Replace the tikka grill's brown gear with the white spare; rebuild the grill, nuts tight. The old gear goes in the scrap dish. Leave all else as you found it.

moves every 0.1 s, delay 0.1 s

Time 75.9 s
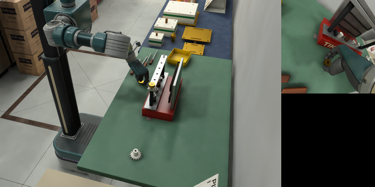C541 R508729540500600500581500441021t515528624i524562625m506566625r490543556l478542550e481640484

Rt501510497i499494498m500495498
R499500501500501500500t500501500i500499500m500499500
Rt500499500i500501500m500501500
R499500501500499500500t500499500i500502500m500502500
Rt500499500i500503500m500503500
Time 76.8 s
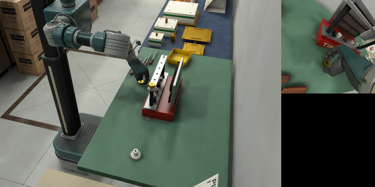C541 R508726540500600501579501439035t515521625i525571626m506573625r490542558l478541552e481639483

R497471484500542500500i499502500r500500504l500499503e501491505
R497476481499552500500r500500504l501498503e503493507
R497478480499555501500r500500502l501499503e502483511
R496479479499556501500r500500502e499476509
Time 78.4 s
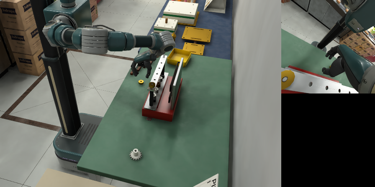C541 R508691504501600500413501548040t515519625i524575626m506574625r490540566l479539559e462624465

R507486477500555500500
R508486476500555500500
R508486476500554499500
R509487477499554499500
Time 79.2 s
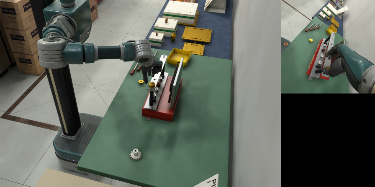C541 R516680483502600499550500587040t515519625i524575626m506574625r490540566l479539559e428625446

R507503485500538499500e481503496
R504511492500523500500e491509496
R501516498
R499512501
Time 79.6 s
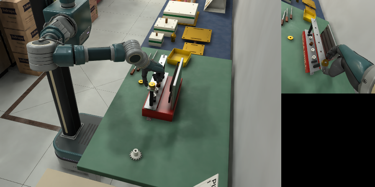C541 R518682477502600499583499555040t515519625i524575626m506574625r490540566l479539559e420627444

hold
hold
hold
R500499502t500503500i500496500m501497500
R500499502500499500500t500506500i500494500m501495500
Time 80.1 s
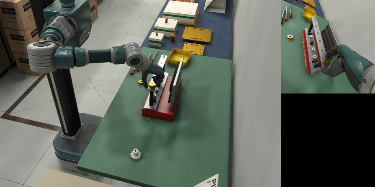C541 R518684477502600499583499555040t515519625i524575626m506574625r490540566l479539559e420628444

Ri500494500m500495500
R499500502500498500500t500505500i500494500m500495500
Rt500505500i500494500m500495500
R499499501499498500500t500505500i500494500m500495500
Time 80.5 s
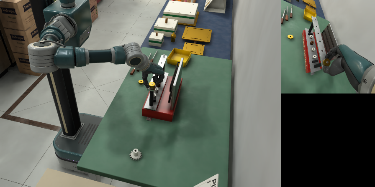C541 R518684477502600499582499557028t515525625i524568626m506568625r490540566l479539559e420628444

R499499501499493500500t500501500i500498500m500499500
R499499501500487500500t501513496i499493497m499493497r500500499l500501499
R499500501500476500500t502526490i498486495m499487494r500500497l501500498
R499500500500466500500t502531488i498484494m499485493l501500497
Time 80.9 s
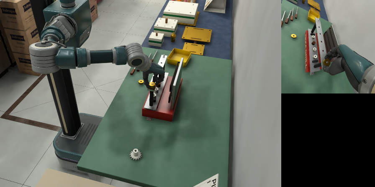C541 R518684477502600499574499568023t516528624i524565625m506566625r490540565l479539559e423629444

R499499500499455501500t501525491i498486496m500487495r500500497l501500497
R500499500499447501500t501527490i497484495m500485494r500500497
R500499500500442501500t501530488i497483494m500483493r500500497l500500498
R500499500500441500500t501532486i497482493m500483492r500500497l500500498e553501523
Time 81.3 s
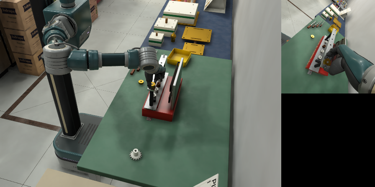C541 R518684477502600499526501597021t517529624i524564625m506566625r490540562l479539556e434631447

R500499500499442500500l500501498
R500499501499442501500r500501497l500501498
R500499501499442501500l500501498
R500499501499442501500e534492529
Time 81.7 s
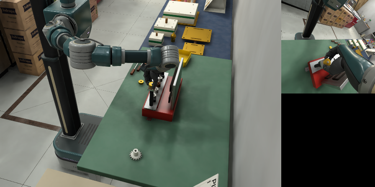C541 R518684477503600500445501584020t517530624i525563625m506566625r490540559l479540553e454632456

R499499502498442501500i496484494r499501499l500501499e527479529
R499498502498441501500e519473527
R499498502498441501500e511475521
R499499502499442501500m500484493r500501499l500501499
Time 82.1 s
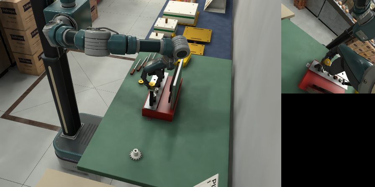C541 R519684477501600501400501505020t517529624i524563625m506565625r490541557l478541551e465622469

R499499502499442500500e495483503
R499498502499441500500
R499498502498441500500
R499499502499442500500t500533485r500501500
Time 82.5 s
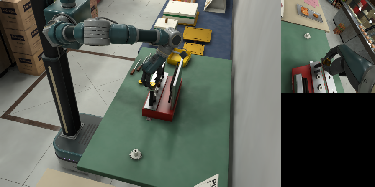C541 R519684477501600501429501429020t517529624i524563625m507565625r490542556l478542551e461616468

R498499502499442500500
R498498502499441500500
R498498502499441500500
R498498502499442500500
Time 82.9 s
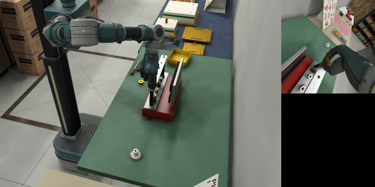C541 R519684478500600500495500400020t517529624i524563625m507566625r490543556l478542551e452614462

R498498501499442499500
R498499501500442499500t499532486
R498499501500443499500
R498498501499446499500
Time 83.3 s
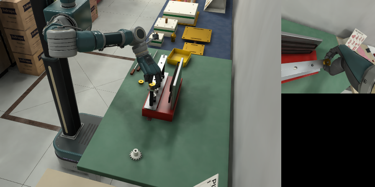C541 R519684478500600499570499429020t516529624i524563625m507566625r490543556l478542551e433620450

R498498500499450499500
R498498500500455499500
R499498500500460499500
R500498500500475499500
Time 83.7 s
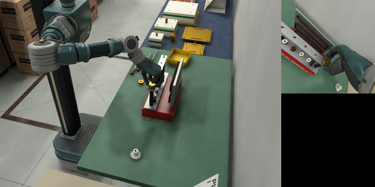C541 R518684478500600498600499493020t515530624i524563625m507566625r490543556l478542551e419628444

hold
R500498500
R500498500500500499500
hold
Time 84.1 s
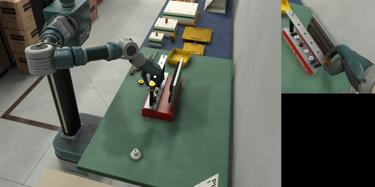C541 R518684478501600498599499515020t515530624i524563625m507566625r490543556l478542551e418630443

Rt501525491i498488496m499487495
R500498499t500509498i499496499m500495499
R500498499500503500500t500499500i500501500m500501500
R501498499500511500500t500499500e501495501
R501499500500521499500t499499500i499501500m500502500
R500499501500533499500t499499500i499501500m500502500e509501501
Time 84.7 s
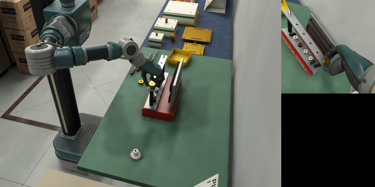C541 R518684477501600499600499509025t516527624i525565625m507568625r490543556l478542551e418630443

R499499502500543500500t499495499i500506500m500506500r500499501l500499501e520510501
R500499502500550500500t500493500i499508500r500500503
R501500502500556499500i499507500m500503500r500499504l501498505
R501499502500559499500t501498500i499503500r500497505l501499504
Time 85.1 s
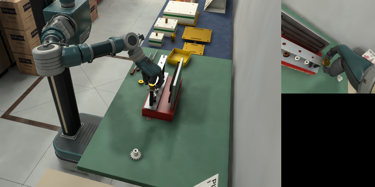C541 R518684477501600499588499453035t514522624i524571625m507573625r490542557l478541551e426630444

R500499502500560500500r500498506l501499506e551482525
R499499501500561500500t500501500i500499500r500499505
R499499501500561500500l501499503e546484531
R499500501500560501500r500500502l500500502e540480534
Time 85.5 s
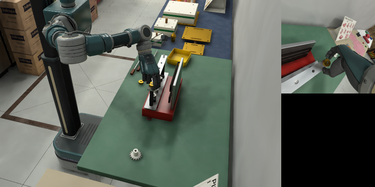C541 R519684477502600500523499403039t515520624i523574626m507573625r490540564l479540558e446624454

R499499500500560501500l500500501e535482533
R499498500500561500500e529493527
R499499500500561500500e524498523
R498500500500560500500
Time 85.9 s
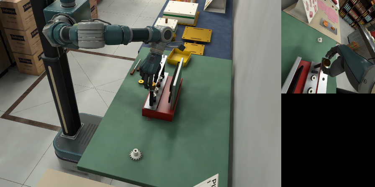C541 R519684477501600500440500420038t515521624i523573626m507573625r490540566l479539559e461618466

R499499501500560499500
R498500501501560499500e506513499
R498499501501560499500
R498499501500560499500
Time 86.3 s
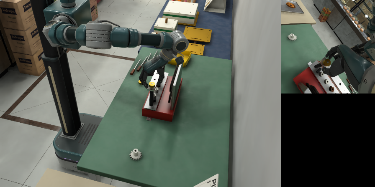C541 R519684477501600500400501506038t515521624i523573626m507573625r490540566l479539559e465622469

R498499501500560500500
R498500501501560500500
R498500502501560499500
R498499502500560499500
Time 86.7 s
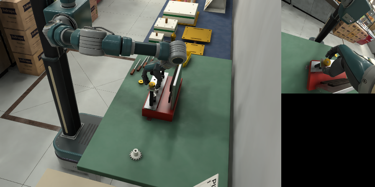C541 R519684477501600500432501573038t515521624i523573626m507573625r490540566l479539559e458624462

R498499503500560499500e450503470
R499499503500560498500e446509471
R499499503500560498500
R499499503500557498500
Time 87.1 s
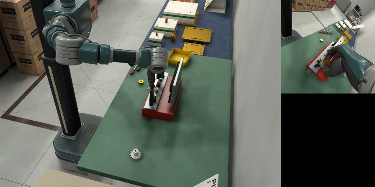C541 R518684477501600499512501599038t515521624i523573626m507573625r490540566l479539559e439626450

R499499504501552498500
R500498504501546498500
R500498504500529498500
R500499503500512499500
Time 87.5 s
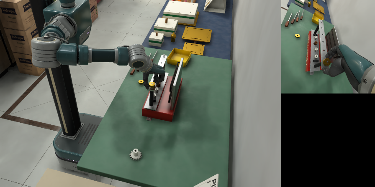C541 R518684477501600499577499564038t515521624i523573626m507573625r490540566l479539559e422623445

R499500502
hold
Rt500502500i500497500m499498500
R499499501500499500500t500504500i500495500m499495500
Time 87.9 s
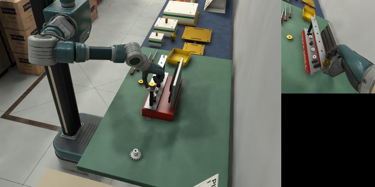C541 R519684478502600499584499555038t515521624i523573626m507573625r490540566l479539559e420622446

R498499501499498500500t500504500i500495500
R499500501499498500500t500504500i500494500m500495500
R499499501500497500500t500504500i500494500m500495500e500509497
R499499501500492500500i500494500m500495500e502515496
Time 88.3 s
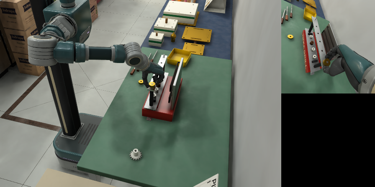C541 R518684477502600499582499557028t515525624i523567626m506568625r490540566l479539559e420622446

R499500500500484500500t500499500i500499500m500499500
R499500500499473500500t500506498i499495498m500497498r500500499
R499500500499462501500t501514496i499492497m500493497r500500497l500500497
R498500501499452501500t501519494i499488496m500491496l501500497
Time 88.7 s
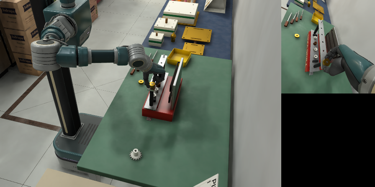C541 R519684477502600499562500578024t515527624i524566626m506566625r490540566l479539559e426628445

R499500501500446501500t501517495r500500497
R499500500500443501500i498487497m500491497r500500497l501501498
R499499500499443500500r500500497l500500498
R498500500499443500500r500500497l500500498e549500526
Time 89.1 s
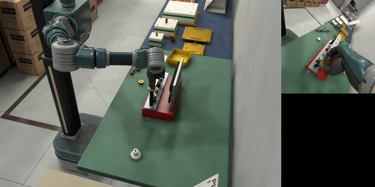C541 R519684477502600499501501600022t515529623i525566626m506566625r490540562l479540556e441630450

R498500500499443501500i498488496r500500497l500500498
R499500500499442501500
R499500500499442501500r500501498l500501498e533497527
R499499500498443501500e525484527
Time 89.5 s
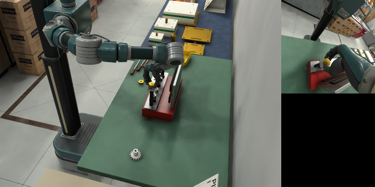C541 R519684477503600501427501568022t515528623i524565626m506565625r490540559l479540553e458630460

R499499500498443500500e517478523
R499499500499443500500t503517496r499501499l500501499
R500499500499443501500e500485508
R500500500499443500500
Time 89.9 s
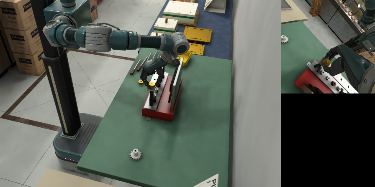C541 R519684477502600500400502492022t514528624i524564625m506565625r490541558l478541552e465623468

R500500501499443500500t503518494i498490497r500501499
R500500501499443500500
R500499501499442500500e478487487
R500499501500442500500
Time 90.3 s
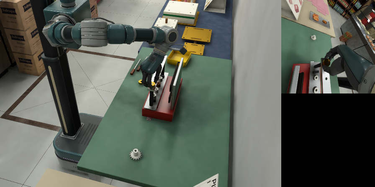C541 R519684477501600500446500416022t515527624i524564625m506564625r490542556l478542551e458616465

R500499501500443500500
R500499502500443499500
R500499502500442499500
R499499502500442499500
